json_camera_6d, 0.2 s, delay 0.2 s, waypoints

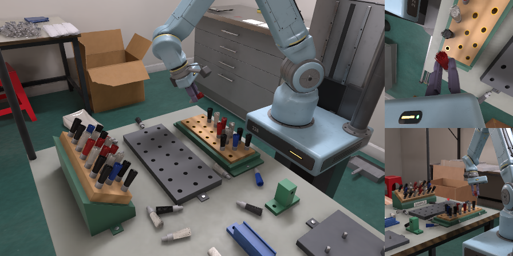R 8 -99 905, 43 77 48, -37 63 -68, 12. Base. Camera 1307, 3 -85 -53
{"arm": {"position": [0.008, -0.099, 0.905], "rotation": [0.825, -0.116, -0.554, -0.370, 0.629, -0.684], "gripper": 0.012}, "base": [0.000, 0.000, 0.000]}

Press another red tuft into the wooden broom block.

{"arm": {"position": [0.031, -0.074, 0.871], "rotation": [0.670, -0.512, -0.537, -0.138, 0.626, -0.768], "gripper": 0.000}, "base": [0.000, 0.000, 0.000]}
